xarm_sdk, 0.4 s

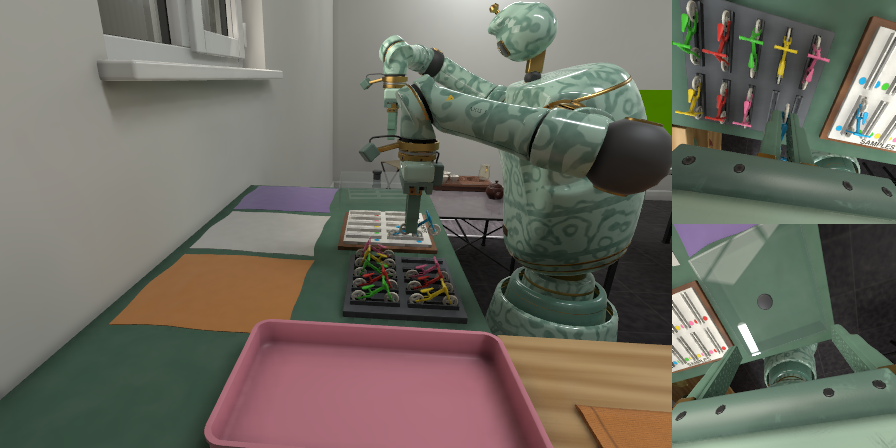R 493 -75 199, 0 0 -100, 0 -100 0, 110. L 429 412 98, 1 0 -100, 9 -100 0, 8. Base. Camera 441 1092 346, 17 -92 -35, -98 -18 1
right.set_servo_cartesian([493.3, -74.5, 198.6, 179.9, 0.0, 0.0])
right.set_gripper_position(850)
left.set_servo_cartesian([428.5, 411.5, 97.9, 179.7, -0.4, 5.3])
left.set_gripper_position(62)
base.move(0.0, 0.0, 0.0)

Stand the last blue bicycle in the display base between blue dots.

right.set_servo_cartesian([493.7, -74.7, 198.3, 180.0, 0.0, 0.0])
left.set_servo_cartesian([473.5, 364.6, 98.5, 180.7, -0.3, 5.3])
left.set_gripper_position(52)
base.move(0.1, -0.1, 0.0)
